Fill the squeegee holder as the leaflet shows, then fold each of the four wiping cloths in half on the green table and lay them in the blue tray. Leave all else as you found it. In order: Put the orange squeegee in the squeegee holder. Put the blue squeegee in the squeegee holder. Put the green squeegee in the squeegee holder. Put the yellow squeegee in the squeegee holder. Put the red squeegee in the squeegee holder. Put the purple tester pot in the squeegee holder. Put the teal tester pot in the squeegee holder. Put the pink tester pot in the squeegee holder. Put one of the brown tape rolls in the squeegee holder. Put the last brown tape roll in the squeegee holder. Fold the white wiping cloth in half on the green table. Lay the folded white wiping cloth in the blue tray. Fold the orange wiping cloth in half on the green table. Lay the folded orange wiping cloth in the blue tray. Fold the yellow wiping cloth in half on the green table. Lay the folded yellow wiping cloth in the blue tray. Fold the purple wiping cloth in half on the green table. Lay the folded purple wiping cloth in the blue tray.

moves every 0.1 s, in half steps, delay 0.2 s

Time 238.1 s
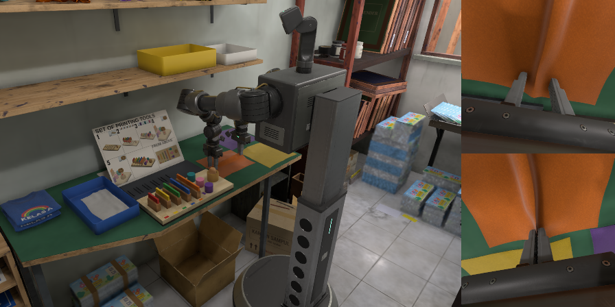C527 R522722675500600500433499574002e566619701 L484726642500600500567500425038e461619599

hold
L499506498500500500497
hold
L498508501500500500497
hold
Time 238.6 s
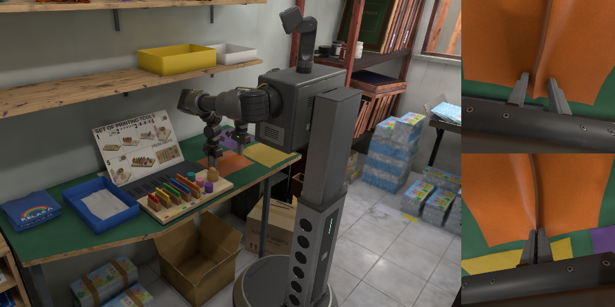C527 R522722675500600500433499574002e566619701 L484726642500600500567500425032e461619599

L499506498500500500497
hold
L499508498500500500497
hold
L499506498500500500497
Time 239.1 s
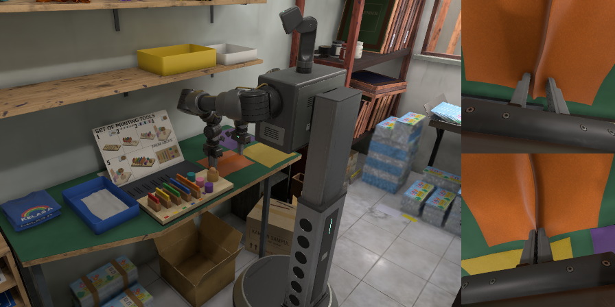C527 R522722675500600500433500574002e566619701 L484726642500600500567500425028e461619599

hold
L498508501500500500497
hold
L498506501500500500497
hold
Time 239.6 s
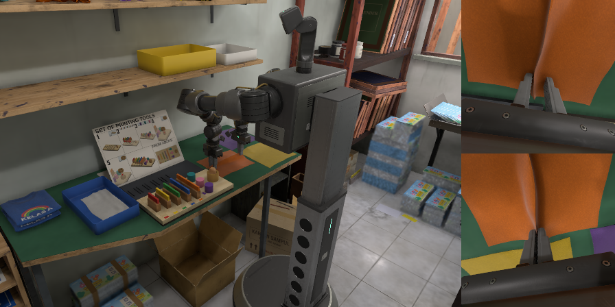C527 R522722675500600500433500574002e566619701 L484726642500600500567500425022e461619599

L498506501502500499497
hold
L499508498500498500497
hold
L499506498500500500497
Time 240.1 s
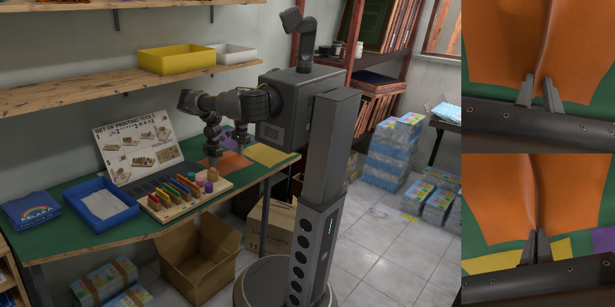C527 R522722675500600500433500574002e566619701 L484726643500600500567500425017e461619599

hold
L498508501500500500497
hold
L499506498500500500497
hold
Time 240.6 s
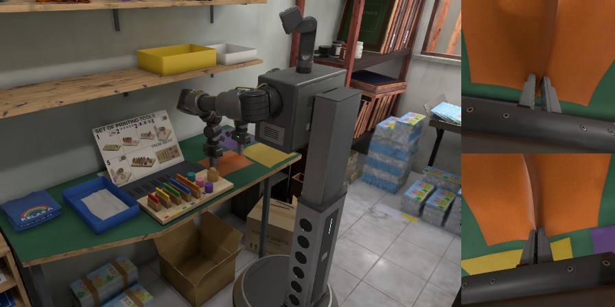C527 R522722675500600500433500574002e566619701 L484726642500600500567500426011e461619599

L499508498500500500497
hold
hold
hold
L499506498499500498500
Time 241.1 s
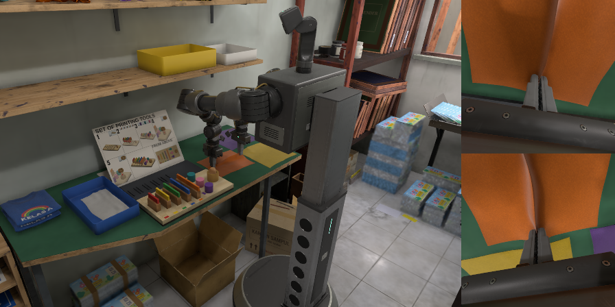C527 R522722675500600500433500574002e566619701 L484726643499600500567501426003e461619599

hold
L501508497
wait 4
L501506497
hold
L501508497
hold
hold
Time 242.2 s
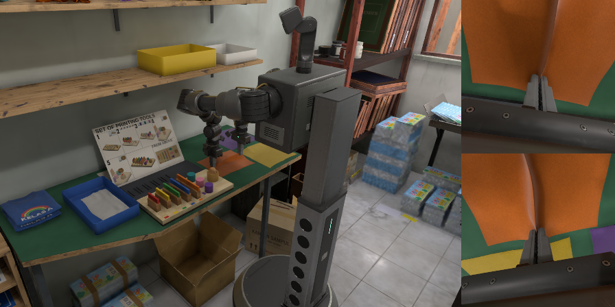C527 R522722675500600500433500574002e566619701 L484726643500600500567500426003e461619599

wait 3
R500496500 L501502497
R500494500500502500500 L501498497
R500490500 L499490498
R500486500 L499480498500502500500
R500480500500502500500 L500472500
R500478500 L502466499500502500500
R499474498499502498500 L500462500
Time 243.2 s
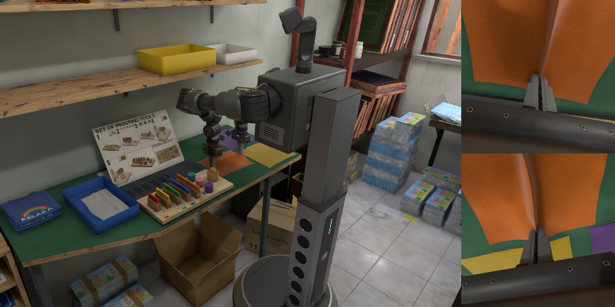C527 R522720675500600500434500575002e566618701 L483724642500600500567500425003e460618599

R497470499 L499456498
R496462500 L499452496
R494454502500498500500 L499448496
R494450500500496500500 L500448494500498500500
R494450500498494501500e497460503 L500448496500496500500
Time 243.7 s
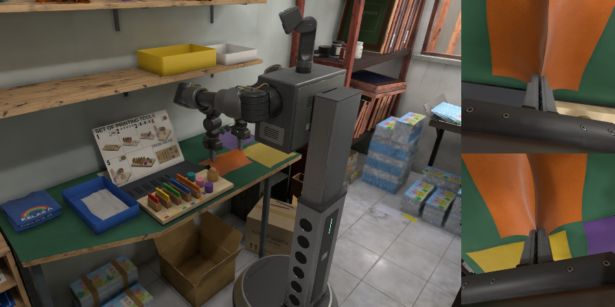C527 R521713675500600500435500576002e566613702 L484714642500600500566500425003e458611598

R494452500 L500452494497494499500
R494454500500496500500 L498454494497494499500
R494458500500496500500 L498460494500496500500
R494464500500496500500 L499464496500496500500
R496470500 L500470496
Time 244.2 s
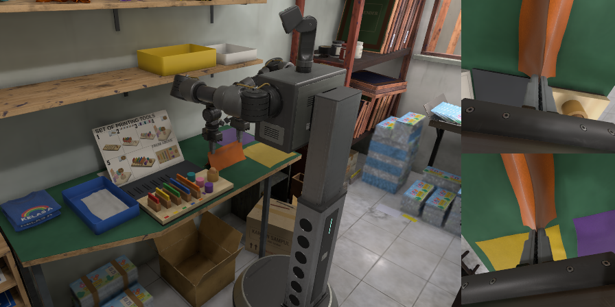C527 R520701676500600500432500573002e566604703 L483702641500600500568499427003e455602596

R497476499500498500500 L499474498500498500500
R497482499499498498500 L499482498500498500500
R498486501 L499488498
R498492501500498500500 L500492500
L500496500
